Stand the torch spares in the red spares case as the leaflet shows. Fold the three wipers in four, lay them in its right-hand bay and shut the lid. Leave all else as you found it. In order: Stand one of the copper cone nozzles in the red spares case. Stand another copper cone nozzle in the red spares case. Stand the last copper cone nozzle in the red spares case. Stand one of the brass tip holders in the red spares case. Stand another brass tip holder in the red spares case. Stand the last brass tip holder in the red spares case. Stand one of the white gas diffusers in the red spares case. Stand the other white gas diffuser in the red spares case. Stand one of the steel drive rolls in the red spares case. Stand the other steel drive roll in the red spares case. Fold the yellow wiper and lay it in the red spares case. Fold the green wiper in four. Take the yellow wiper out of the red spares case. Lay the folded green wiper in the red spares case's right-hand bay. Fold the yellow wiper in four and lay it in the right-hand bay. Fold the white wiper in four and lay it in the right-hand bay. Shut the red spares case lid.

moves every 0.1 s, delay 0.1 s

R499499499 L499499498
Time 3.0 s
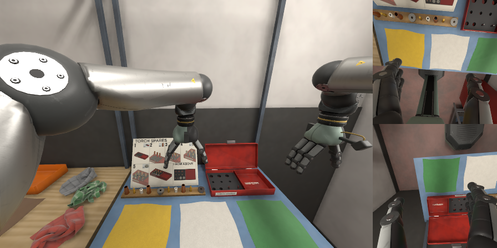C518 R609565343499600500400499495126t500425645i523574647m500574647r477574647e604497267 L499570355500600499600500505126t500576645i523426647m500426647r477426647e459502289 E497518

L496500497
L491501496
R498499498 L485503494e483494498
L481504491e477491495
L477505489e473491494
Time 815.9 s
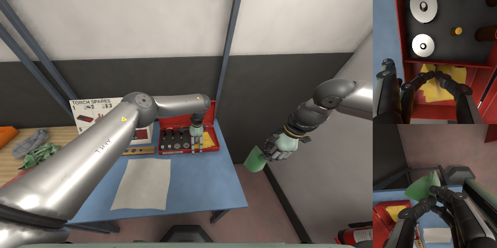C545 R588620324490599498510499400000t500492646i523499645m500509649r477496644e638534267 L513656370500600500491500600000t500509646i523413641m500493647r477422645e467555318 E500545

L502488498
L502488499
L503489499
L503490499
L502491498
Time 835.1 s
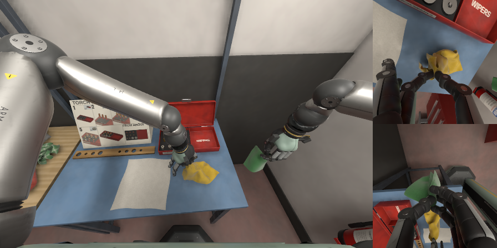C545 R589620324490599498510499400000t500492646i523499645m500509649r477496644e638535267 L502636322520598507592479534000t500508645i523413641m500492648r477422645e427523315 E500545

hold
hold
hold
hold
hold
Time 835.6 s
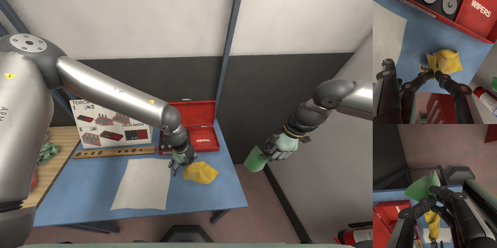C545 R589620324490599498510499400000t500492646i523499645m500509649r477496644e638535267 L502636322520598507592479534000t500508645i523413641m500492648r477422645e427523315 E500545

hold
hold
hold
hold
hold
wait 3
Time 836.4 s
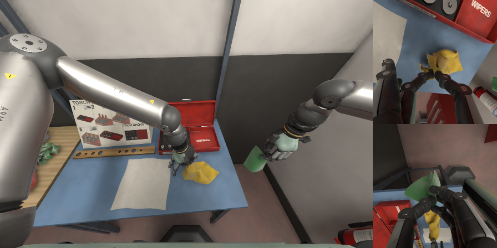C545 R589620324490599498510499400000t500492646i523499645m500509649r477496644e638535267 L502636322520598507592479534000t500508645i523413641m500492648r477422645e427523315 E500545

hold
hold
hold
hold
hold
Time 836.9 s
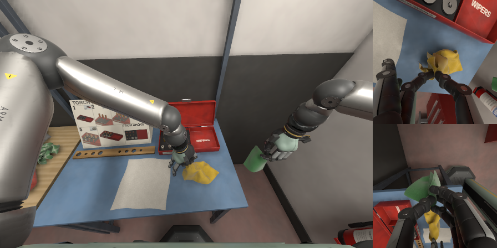C545 R589620324490599498510499400000t500492646i523499645m500509649r477496644e638535267 L502636322520598507592479534000t500508645i523413641m500492648r477422645e427523315 E500545

hold
hold
hold
hold
hold
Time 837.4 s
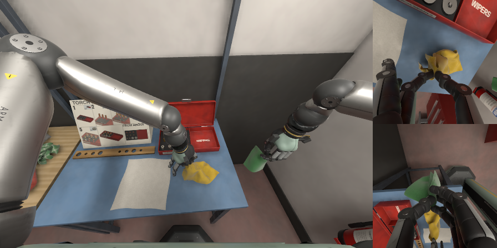C545 R589620324490599498510499400000t500492646i523499645m500509649r477496644e638535267 L502636322520598507592479534000t500508645i523413641m500492648r477422645e427523315 E500545

hold
L500500499
L501502500500500501500
L501503500499500502500
L501504500499500502500
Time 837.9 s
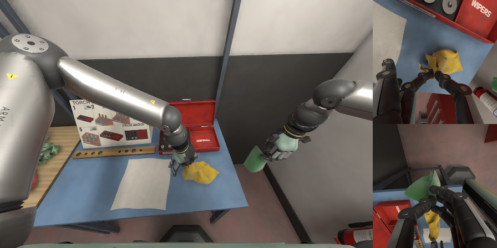C545 R589620324490599498510499400000t500492646i523499645m500509649r477496644e638535267 L503637322519598507592480534000t500508645i523413641m500492648r477422645e429524316 E500545

L502506501499500502500
L503507501499500503500
L504507501499500504500
L504507501499500504500
L504508502499500503500
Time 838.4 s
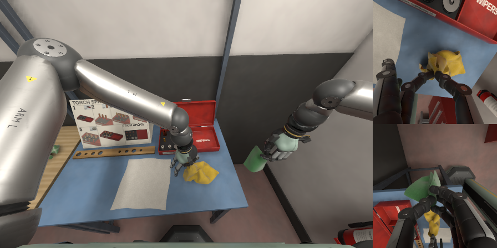C545 R589620324490599498510499400000t500492646i523499645m500509649r477496644e638535267 L505641323513599505593486534000t500508645i523413641m500492648r477422645e436526317 E500545

L504508503499500503500
L505508503499500504500
L505507503499500505500
L505506502498500505500
L506506502498500505500
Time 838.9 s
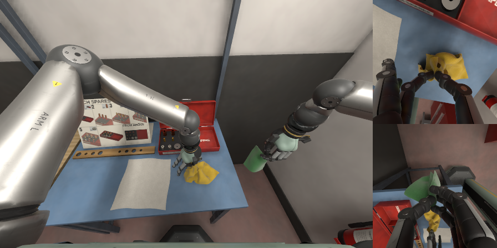C545 R589620324490599498510499400000t500492646i523499645m500509649r477496644e638535267 L507645325505600502594495535000t500508645i523413641m500492648r477422645e445529318 E500545

L506506503499500505500
L506506504499500505500
L506506503498500505500
L506506503498500505500
L506505503499500505500
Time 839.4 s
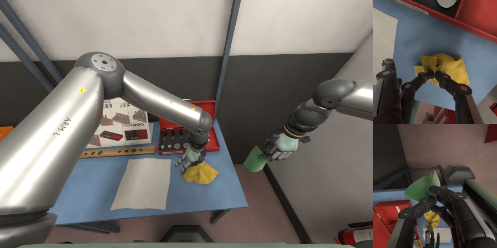C545 R588620324490599498510499400000t500492646i523499645m500509649r477496644e638534267 L511649328495600498594505535000t500508645i523413641m500492648r477422645e457533318 E500545

L506504502499500504500
L505504501499500503500e513513500
L504504501499500503500e509515501
L502503501
L501501500500500502500
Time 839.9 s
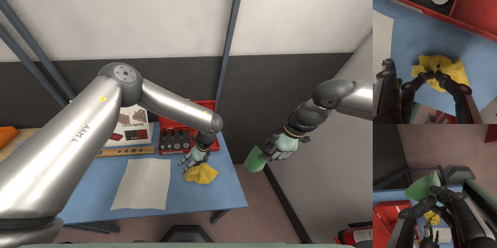C545 R588620324490599498510499400000t500492646i523499645m500509649r477496644e638534267 L514652329488599495593513534000t500508645i523413641m500492648r477422645e463538318 E500545

hold
hold
L499499500
hold
hold
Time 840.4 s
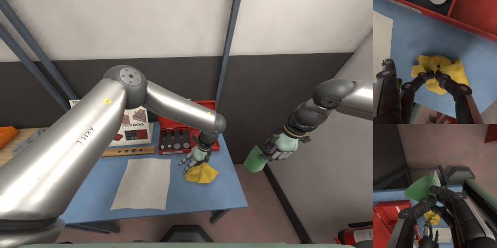C545 R588620324490599498510499400000t500492646i523499645m500509649r477496644e638534267 L514652330487599495593514534000t500508645i523413641m500492648r477422645e464538317 E500545

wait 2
L499498499t500490495i500497498
L499497499t500497497i500496497m500509495r500492497
L499494499500499499500t500508499i500489492m500495498r500483491
L499493499t500515500m500486499r500481489
L498493499t500516500m500485499r500486491
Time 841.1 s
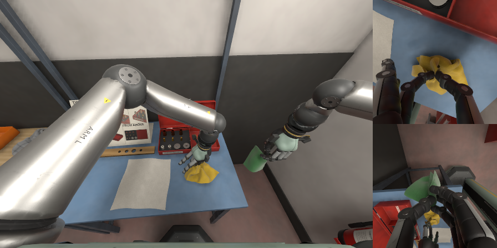C545 R588620324490599498510499400000t500492646i523499645m500509649r477496644e638534267 L514651330488599495593513535001t500510644i523409639m500491646r477412640e463537317 E500545

L498492499500500499500i500496497m500488501r500490492
L499492499500499498500t500506500i500496496
L499492499t500502500i500496496m500499500
L499492499501499499500r500496496
L499493499i500493494
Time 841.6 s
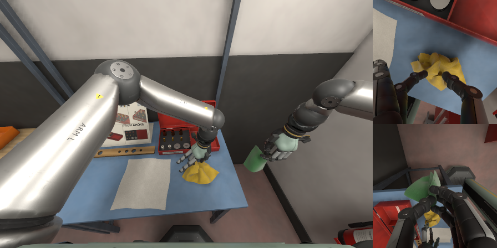C545 R588620324490599498510499400000t500492646i523499645m500509649r477496644e638534267 L514647330490599495593511536028t500524645i523403634m500478646r477401633e461534317 E500545

L499494499
L499496499500500499500
L499498499i500498498
hold
hold
